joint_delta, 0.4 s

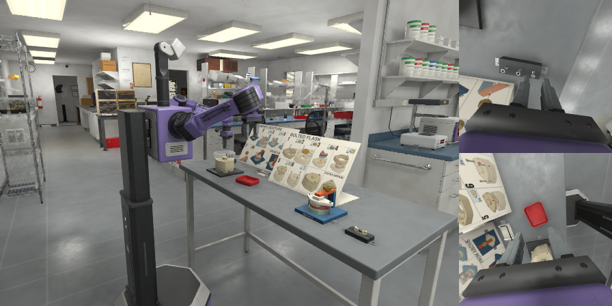R joints 134 56 64 115 80 112 107, 431 -220 262, 0 0 -100, -100 0 0, 50. L joints 113 38 50 78 -42 -84 55, 590 273 99, 0 0 -100, -1 100 0, 26. Torso joints 775. Base. Camera -401 -1299 471, 53 82 -22, 84 -54 1

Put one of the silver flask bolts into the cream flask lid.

R499500500500500499499500 L478489495494485529494500
